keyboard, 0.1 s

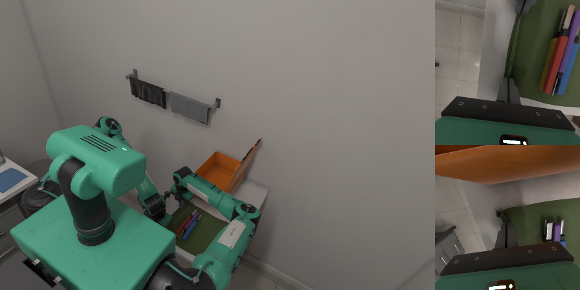R -73 1049 838, 0 100 1, 88 1 -48, 2. L -148 1048 707, 10 98 18, 87 0 -49, 3. Base. Camera 1063, 6 61 79, 99 -10 0

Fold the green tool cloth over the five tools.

R> x2 L> x1
